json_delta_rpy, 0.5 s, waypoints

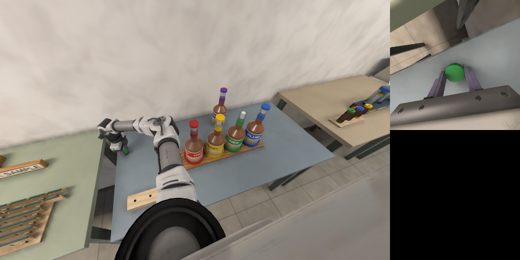R 818 232 755, 0 0 -100, 98 -21 0, 43. Base. Head -20 48. Camera 244 -27 1452, 63 -23 -74, -34 -94 0

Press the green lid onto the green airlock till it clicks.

{"arm": {"position": {"x": -0.5, "y": -2.4, "z": 39.4}, "grip": 0.29}, "base": {"forward": 0.0, "left": 0.1, "turn_left": 0.0}, "head": {"pan": 0.1, "tilt": 0.0}}
